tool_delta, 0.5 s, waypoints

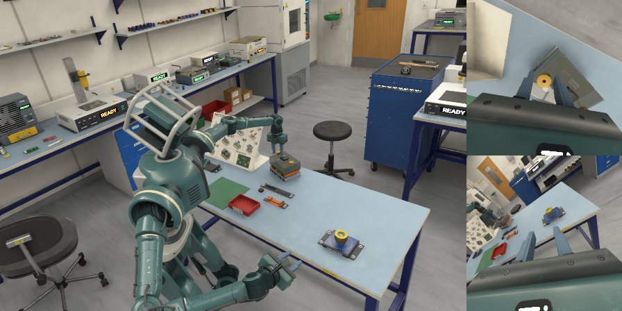R 99 870 784, 64 31 71, 63 32 -71, 36. L 151 984 1706, -1 100 0, 85 1 -53, 38. Base. Camera 1883, -6 50 87, 99 12 0

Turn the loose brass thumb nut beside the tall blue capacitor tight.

R500500500500500500500 L500500500500500376500 B500500500
